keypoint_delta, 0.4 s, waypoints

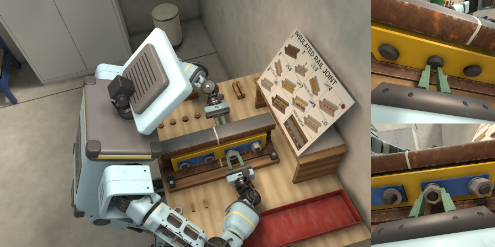R 59 1217 729, -22 0 97, 97 -11 22, 36. L 27 1219 870, 21 42 -88, -97 -1 -24, 16. Base. Camera 1316, -9 79 60, 99 12 0

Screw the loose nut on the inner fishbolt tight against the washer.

R496498499523461505479539495 L500500495500500500500500500 B500500500
